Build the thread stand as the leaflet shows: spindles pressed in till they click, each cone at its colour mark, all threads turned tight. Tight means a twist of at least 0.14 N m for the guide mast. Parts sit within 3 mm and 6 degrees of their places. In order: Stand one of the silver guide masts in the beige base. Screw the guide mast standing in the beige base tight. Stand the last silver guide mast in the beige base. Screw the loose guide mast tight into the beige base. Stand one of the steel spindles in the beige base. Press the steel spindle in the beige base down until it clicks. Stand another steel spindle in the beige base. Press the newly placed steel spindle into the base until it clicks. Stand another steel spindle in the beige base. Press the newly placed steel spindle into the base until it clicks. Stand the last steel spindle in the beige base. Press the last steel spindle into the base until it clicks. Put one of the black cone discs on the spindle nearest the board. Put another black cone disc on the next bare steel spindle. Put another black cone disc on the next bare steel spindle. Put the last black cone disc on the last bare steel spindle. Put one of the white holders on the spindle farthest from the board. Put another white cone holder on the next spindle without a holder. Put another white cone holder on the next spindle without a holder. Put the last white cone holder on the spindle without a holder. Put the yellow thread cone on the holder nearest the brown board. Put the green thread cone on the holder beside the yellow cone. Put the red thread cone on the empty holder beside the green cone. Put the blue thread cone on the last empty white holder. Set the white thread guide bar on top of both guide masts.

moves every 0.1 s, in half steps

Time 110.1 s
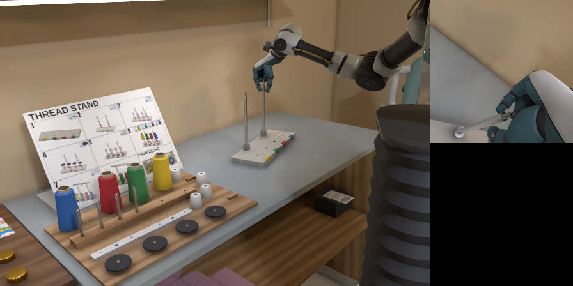C520 R544576613501600500423501564009t515529624i515565626m507542572r490540566l478539558e621553549

R499494498499400503500
R499494498499406503500t500505500i501494500m500501502
R500494500498412501500
R500494500498414501500t500505500i501494500
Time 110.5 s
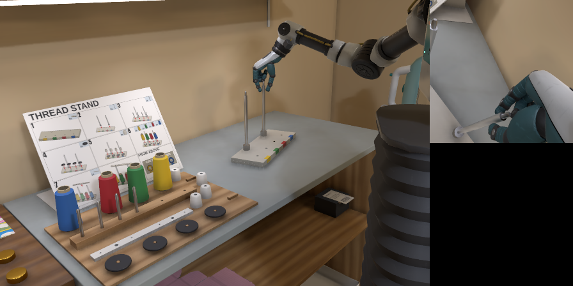C520 R544576613501600500400501507004t515533625i516560626m507543574r490540566l479539559e620544554

R499496496498428501500t500505500i500497500
R500496494499454503500t500505500i500499500
R502496493501478502500t500503499i500495499
R502496495502490499500t500508497i501490497m500500498r500500498l500500499
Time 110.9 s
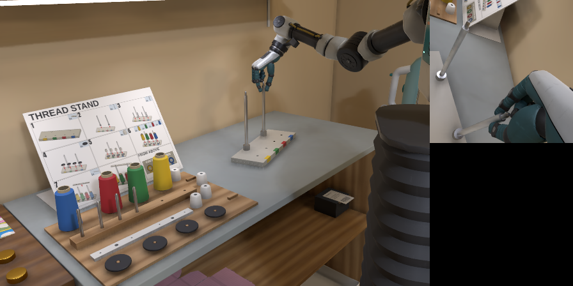C520 R543576613500600500402500478001t515534625i516558626m507544574r490540566l479539559e610538555

R503496497502508499500t501513495i502485495m500500497r500500497l500500497
R503496497500538500500t502515495i503485494m500500497
R505496496500564500500t502516495i503485495m500500497r500500497l501501497
R505494496500578500500m500500497r500500497
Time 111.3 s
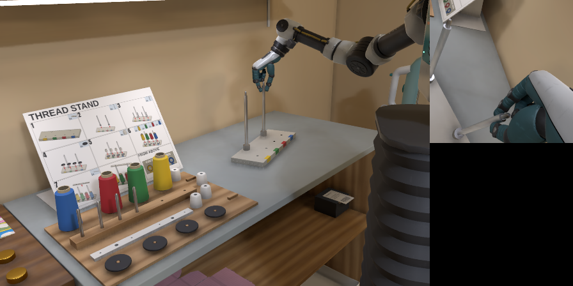C520 R543576613500600500400500506000t514536624i517557626m507544570r490540562l479540556e617542555

R502494495500586500500i502485494m500500497l501501498
R500496496500590500500m500500497r500500497l500500498
R500496496500596500500
R502496495502604499500t506514495m500500497r500501497l500500498
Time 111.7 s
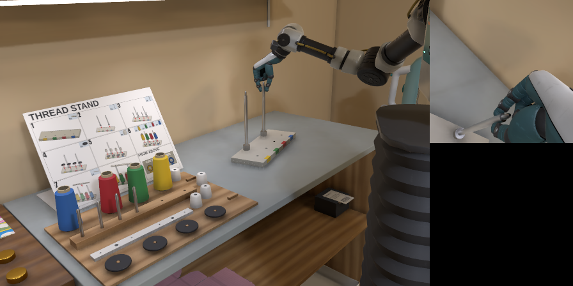C520 R543576613500600499422501563000t512536624i517557626m507544567r490540559l479540553e624549552

R503496497502610499500
R503496497502616499500t507514495m500500497r500501498l500501498
R503496497500620500500
R502494495501622497500
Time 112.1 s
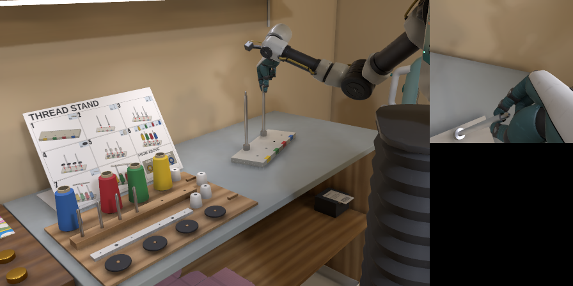C520 R544576613499600499478500598000t513536624i517557626m507544564r490541557l478541551e609557542

R502494493501618497500m500501499r500501499
R500494494500608496500
R500494494499594498500t505511497i501490497
R500494494499556498500t501503499i500497499m500499500
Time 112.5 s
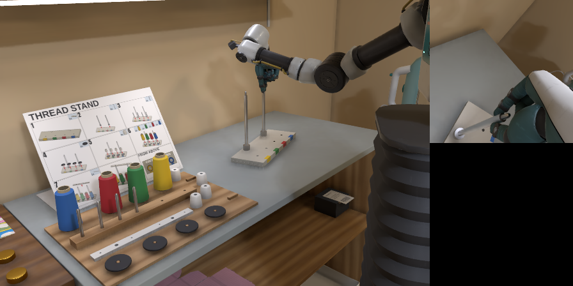C520 R544576613499600500554501584001t514535624i517557626m507545563r490542556l478541551e587550536

Rt500499500i500501500r500499501
R502494495499498498500t500496500i500503500
R502496495499484498500t501494500i500505499m500500501l500500501
R503496497500454500500i499506499m500500505r500500502l501498503
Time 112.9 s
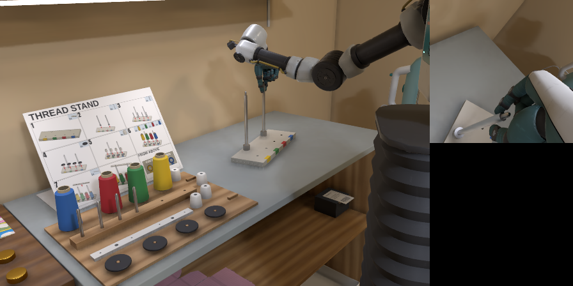C520 R543576613500600500551500586007t514531624i517561625m507544564r490541557l478541552e585548535

R501496497500422500500m500500504r500501505l501498505
R504496499500400500500t501500500i499502500m500500507r500499505l500499503
R504496499500390500500t501500500r500500503l500500502
R502494499500386500500m499500505r500500502l500500502
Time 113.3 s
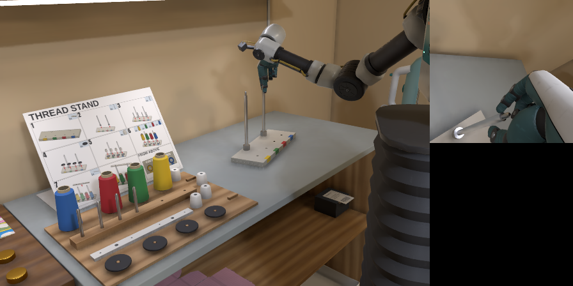C520 R544576613501600500487500599010t515529624i516565625m507544571r490540562l478540556e602557540

R499494498500384500500r500500502
R499494496499388503500m500500502l500500502
R500496496499390503500r499500502l500500502
R501494497499394503500m500500501
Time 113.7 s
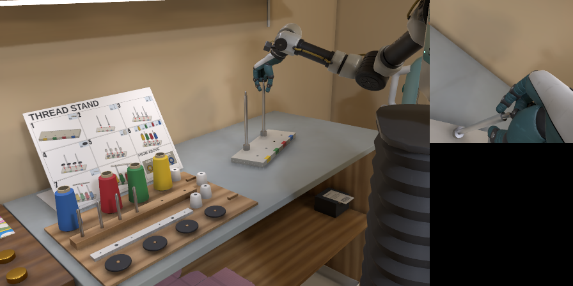C520 R544576613501600500429501570010t515529624i516565625m506543574r490540564l478539558e622552550

R499494498499400503500r500500502
R497494499499406503500t500504500i500496500l501500501
R499496498498410501500
R500496500498414501500t500504500i500496500
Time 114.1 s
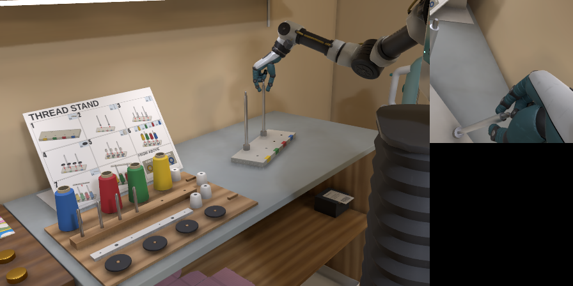C520 R544576613501600500400501506005t515532624i516562625m506543574r490540566l479539560e620544554

R499494496498430501500t500504500i500496500
R500494494499458503500t500504500i500496500
R502496493500480500500t500499500i500495500
R504496494502492499500i500495500
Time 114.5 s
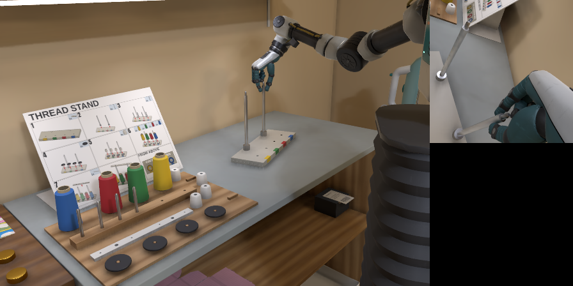C520 R543576613500600499402500478003t515533625i516558626m506543574r490540566l479539560e609538555

R503496497502510499500t501504499i501497499r500500499
R504496499502542499500t501512497i501493497m500500498r500500498l500500498
R506496498500566500500t502517495i502488495m500500497r500500497
R505496496500578500500i502487495m500500497r500500497l500500497
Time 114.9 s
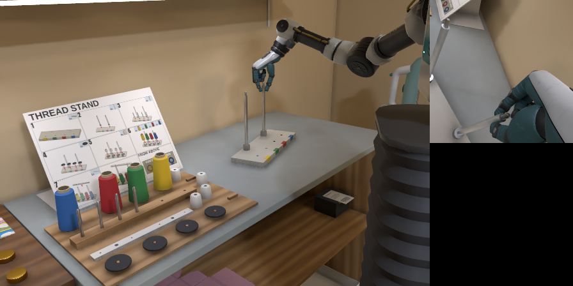C520 R543576613501600500400501507000t514536624i516557625m506544572r490540564l479539558e617542555

R502496495501584502500m500500497r500500497
R500496496501592502500m500500497r500500497l501500498
R500496496500598500500i503486495m500500497r500500497l501501498
R500496496500604500500m500500497r500500497l501501498
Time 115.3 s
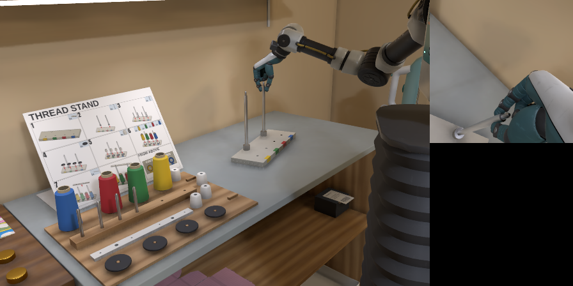C520 R544576613500600500424500565000t513536624i517557626m506544568r490540561l479540555e624550552

R500496496500610500500t505513496m500500497r500500497l500500498
R502496495500616500500m500500497l500500498
R502496495500620500500m500500497r500501498l500500498
R500496496499622498500
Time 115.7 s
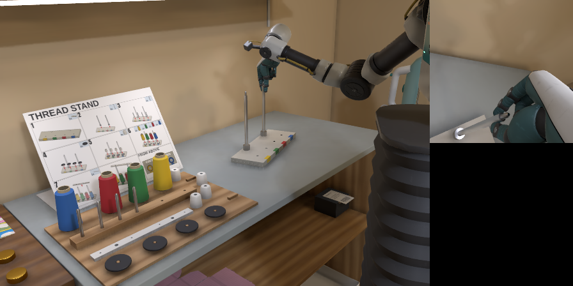C520 R544576613499600500481500598000t513536624i518557626m506544565r491540558l479540553e608557542

R500496494499616498500t506514496m500501498r499501498l500501499
R500496494499608498500
R500496494501590497500
R500494494500556496500t507514495r500502499l500501499
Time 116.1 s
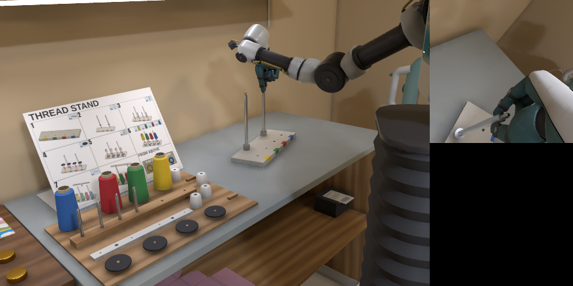C520 R544576613499600500551500586000t513536624i518557625m506545563r490541556l478541552e587550536

R500494494499522498500
hold
hold
R500496496500498500500t507512496i501487495
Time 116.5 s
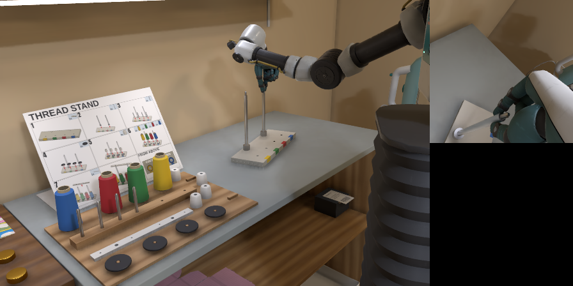C520 R544576613500600500559500581000t514536624i518557626m506545563r490543556l478542551e584547535

R499496496500494500500t503506499i500494498
R499496496500492500500t499500500i500501500
R499496498498486501500t500497500i500502500
R501496497498458501500t500495500i500504500
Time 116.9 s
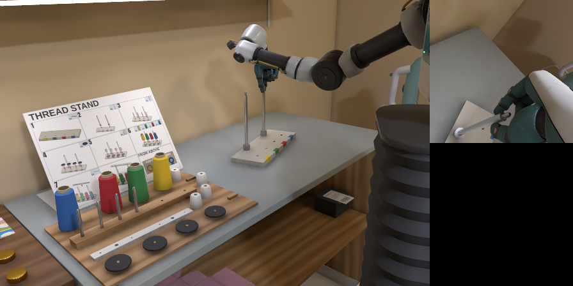C520 R543576613500600500552500585003t513534624i518560626m506545563r490543556l478542551e585548535

R502496499500426500500t501494500i499505499m500499504r500499502l500499501
R506496498500400500500t501496500i498505499m500500506r500498506l501498505
R504494499500392500500i498502500m500500506r500499505l500498504
R504494499500386500500t501500500m500500502r500499503l501498504
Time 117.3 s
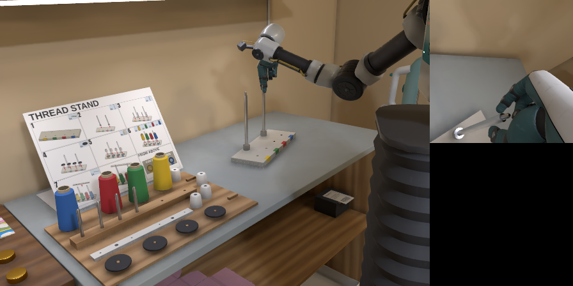C520 R543576613501600500489500599010t514529624i516565625m506544569r490541561l478540555e602557539

R501496497500386500500t501500500m500500502r500500502l501498503
R499496496499386503500m500500502r500500502
R499496496499388503500r500500502l500500502
R499494498499394503500m500500502r500500502
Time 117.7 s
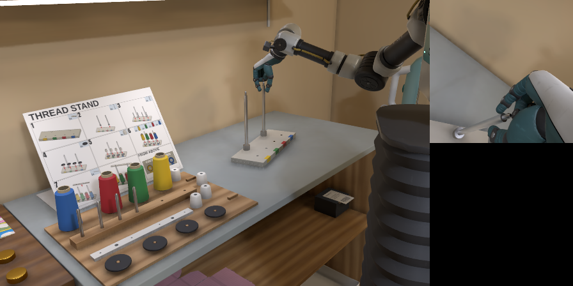C520 R543576613501600500423501564010t515530624i515564626m506544571r490541563l479538558e621553549

R499494498499400503500m500500502r500500502
R499494498499408503500t500504500i500494500m500500503r500499503l500501502
R500494500498412501500r500499502
R502496499498416501500t500504500i500494500
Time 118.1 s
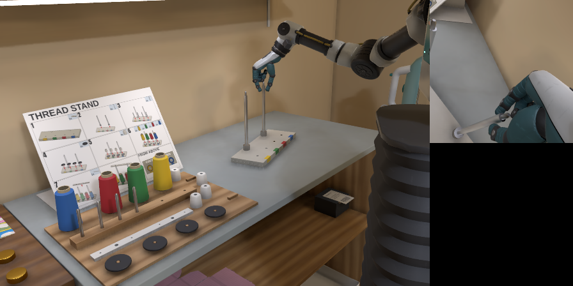C520 R543576613501600500400501508004t515533624i516559626m506544574r490540566l478539560e620544554

R499496496499428503500t500504500i501494500
R500496494501454502500t500504500i501493500
R502496493500478500500t500502499i501496498
R504496494500490500500t501508497i501493496m500499499r500500498l500500498
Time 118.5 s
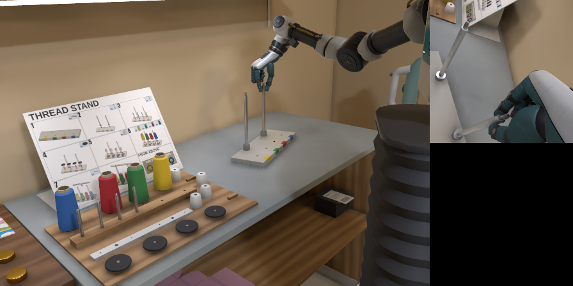C520 R543576613500600500402500479002t515533625i516557626m506544574r490540566l478539560e609538555

R503496497500504500500t501514495i502488494m500500497r500500497l501500497
R504496499502534499500t502515495i503486494r500500497
R503494497502560499500i502486495m500500497r500500497l501501497
R504494494500574500500m500500497r500500497
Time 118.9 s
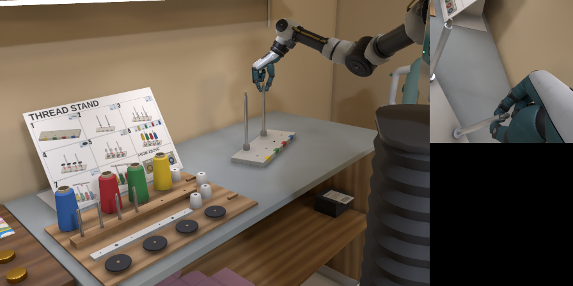C520 R543576613501600500400501504000t514535624i516556625m506544570r490540562l479540556e616542555

R502494495500582500500m500500497r500500497l500500498
R502494495500588500500t504513496m500500497r500500497l500500498
R500494496501594502500
R500494496501602502500m500500497r500501497l500501498
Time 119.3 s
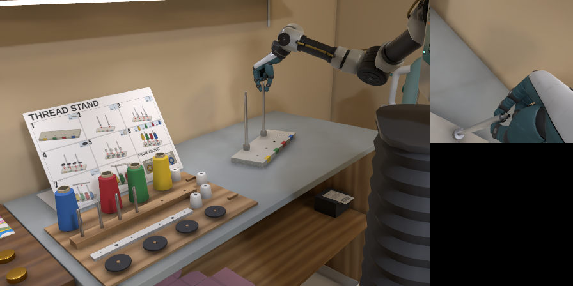C520 R543576613500600500420500560000t513535624i516556625m507544567r491540559l479540554e624549552

R502494495500610500500
R502494495500616500500m500500497l500501498
R500496496501618497500m500500497r499501499
R500494494501620497500
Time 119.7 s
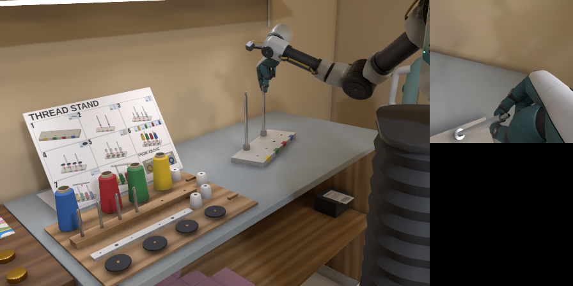C520 R544576613499600500485500599000t514535624i516556625m507544563r490541557l478541552e610557543

R500494494499618498500
R500494494499612498500t505513496m500501499r500502499
R500494494499600498500t504511497i502489496m500501500r500501499
R500494494501564497500t502504499i501496499
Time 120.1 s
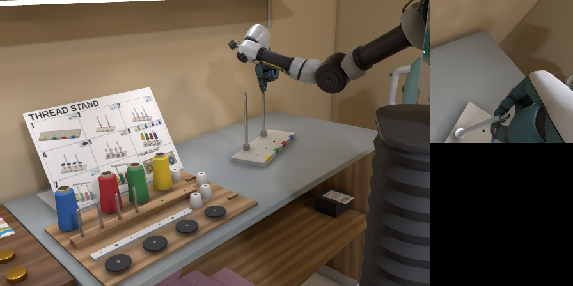C520 R544576613499600500553501585001t513535624i516556626m507545563r490542556l478542551e588550536

Rt500499500i500501500m500499500r500499501
R500494494499500498500t500497500i499503500m500499500
R502496495497490499500t500495500i499504500
R502496495499460498500t501495500i499506499m500500502r500500503l500499503
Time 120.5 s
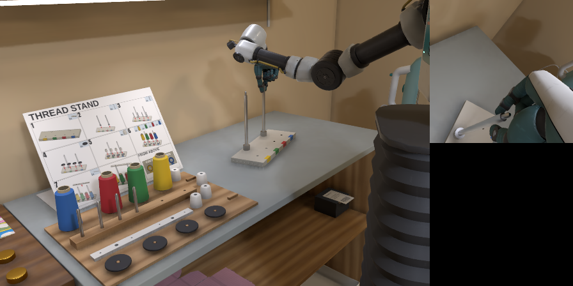C520 R543576613500600500553500585007t513531624i515561626m507544563r490541557l478541552e585548535

R503496497500428500500t501498500i499506499m500499507r500499504
R503496497500402500500i500503500m500499505l501497504
R504496499500390500500t501500500r500498504l501498503
R502496499500386500500m500499504l501499503
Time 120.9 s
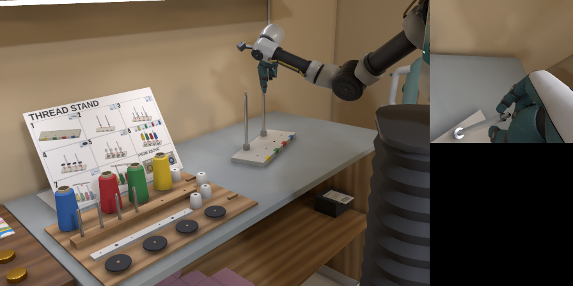C520 R544576613501600500491500600010t514530624i515565626m507543568r490539562l479539556e601557539

R499496498498386501500i500499500r500500502
R499494498498386501500r500500502l500500502
R499494496498386501500m499500502
R501494497499394503500m499501502r500500502
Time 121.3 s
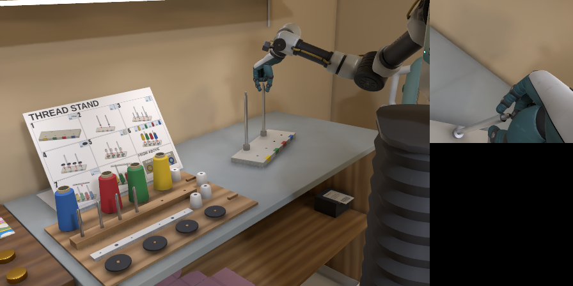C520 R543576613502600500424501566009t515529624i515565626m506542573r490539565l479539559e621553549

R499494498499402503500r500501501l500501501
R499496498499406503500t500503501i500494500r500501501
R499494498499410503500m500501501l500500501
R500496500498416501500t500504500i500494500
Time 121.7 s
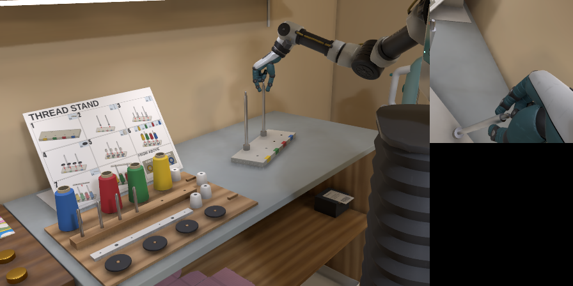C520 R543576613501600500400501509005t515532625i516560626m506543574r490540566l478539560e620544554

R499496498498426501500t500506500i501494500
R500496494499452503500i501494500
R502496493501476502500t500501499i500496499
R504496494502490499500t501508497i501493497m500500499r500500499l501500499
